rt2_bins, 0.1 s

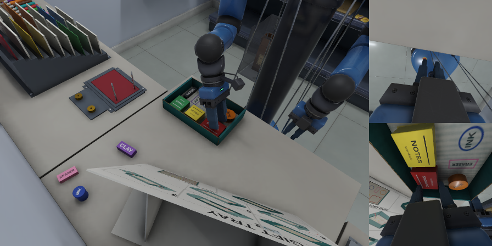R 406 -28 841, 21 43 -88, -97 2 -23, 42. L 235 173 761, 16 -14 -98, -7 -99 13, 19. Base. Camera 818 134 1384, -50 -35 -79, -62 79 4

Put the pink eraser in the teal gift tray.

0 128 128 132 128 128 128 140 128 128 128 128 128 128 203 128 128 128
